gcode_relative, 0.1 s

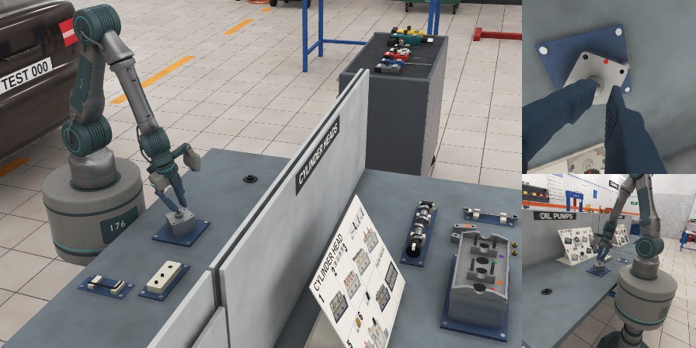R 365 116 104, 2 25 -97, 9 96 26, 18. Base. Camera 1767 -833 1076, -65 60 -46, 70 72 -4

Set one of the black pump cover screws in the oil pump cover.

G91 G1 X4.7 Y-6.5 Z5.7 A-0.1 B2.4 C-1.5 S12.5
